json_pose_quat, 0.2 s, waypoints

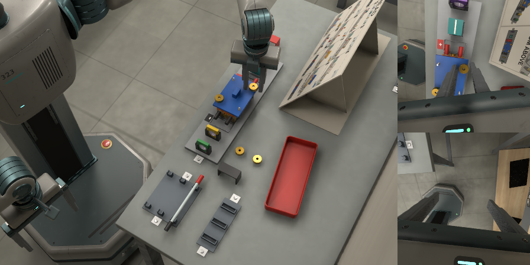R 436 -221 1025, 0 0 -100, 0 -100 0, 128. L 496 460 952, 0 0 -100, 87 49 0, 34. Base. Camera 1054 -259 2198, -39 34 -86, 72 69 -5
{"right": {"position": [0.436, -0.221, 1.025], "rotation": [0.001, 1.000, 0.000, -0.001], "gripper": 0.128}, "left": {"position": [0.496, 0.460, 0.952], "rotation": [0.000, -0.504, -0.864, 0.000], "gripper": 0.034}, "base": [0.000, 0.000, 0.000]}

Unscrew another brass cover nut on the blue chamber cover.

{"right": {"position": [0.437, -0.221, 1.024]}, "left": {"position": [0.496, 0.460, 0.953], "rotation": [0.001, -0.758, -0.653, 0.001]}}
